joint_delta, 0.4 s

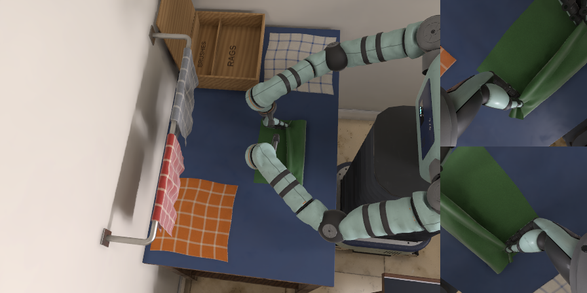R joints 61 19 -40 63 112 -138 94, 473 -90 36, -82 -1 -57, 57 0 -82, 0, tips 11 36 106, 18 42 105, 2 41 106. L joints 59 23 -43 71 116 -138 100, 453 89 40, -82 0 -57, -57 0 82, 0, tips 12 -32 106, 19 -41 105, 3 -40 104. Torso joints 235. Base. Camera 506 538 1364, 13 -37 -92, -99 -12 -9

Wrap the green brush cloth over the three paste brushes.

R500498501497497501497500t503522491i498486494m502492496 L501495505491492499494500t502478492i497513494m501504498 B500500500
